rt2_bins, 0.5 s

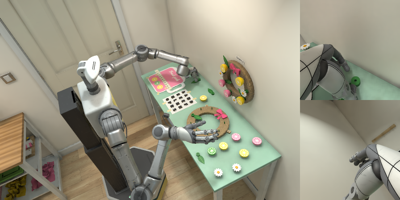R 480 -542 425, 99 -10 -8, -7 -93 37, 104, tips 9 -10 133, 25 112 135, 7 113 135, -11 113 131. L 824 190 22, 36 -20 -91, -55 -83 -3, 21, tips 15 -25 122, 17 -77 123, 7 -47 81, -11 -44 71. Base. Camera 155 -1114 1301, 13 71 -70, 90 -37 -21

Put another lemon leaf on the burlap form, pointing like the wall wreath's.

0 128 128 128 128 128 128 0 128 128 128 128 128 128 128 128 128 128 128 128 134 124 114 130 127 130 207 128 127 128 128 129 128 128 128 128 128 128 128 128 128 128
